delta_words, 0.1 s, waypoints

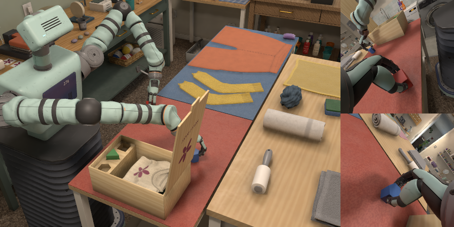R 70 958 1079, 5 100 -1, 97 -5 -22, 34, tips 13 15 104, 17 61 105, 4 62 105. L -121 960 1426, -23 97 -9, -19 4 98, 32, tips 13 -15 104, 17 -60 105, 3 -60 105. Base. Camera 1004, -2 58 81, 100 3 0

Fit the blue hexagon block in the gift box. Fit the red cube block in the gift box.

R up 21 ccw 1 close 14t501508498i500495499m500497499 L up 17 tipaway 0 close 14t500491498i501503499m500503499 B500500500
